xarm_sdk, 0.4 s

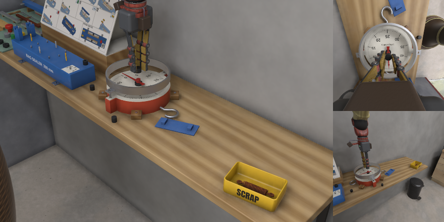R 679 -88 118, -1 0 -100, -98 17 1, 20. Camera -236 -845 723, 68 48 -55, 58 -82 0
arm.set_servo_cartesian([679.1, -87.7, 118.3, 179.6, -0.1, -100.0])
arm.set_gripper_position(130)

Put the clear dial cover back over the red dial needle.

arm.set_servo_cartesian([679.6, -87.5, 108.1, 179.6, -0.2, -100.0])
arm.set_gripper_position(2)
